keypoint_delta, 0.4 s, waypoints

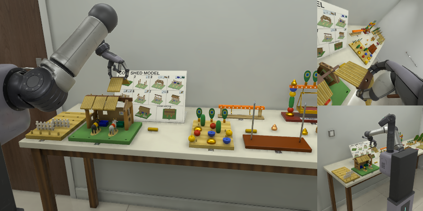R -183 230 1104, 0 100 1, 98 0 -20, 52, tips 13 8 105, 20 72 105, 5 72 105, -9 35 49. Base. Camera 1296, -1 32 95, 100 3 0

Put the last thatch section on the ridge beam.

R511569567515499497486499503t500508500i500497500m500496499r500500500 B500500500
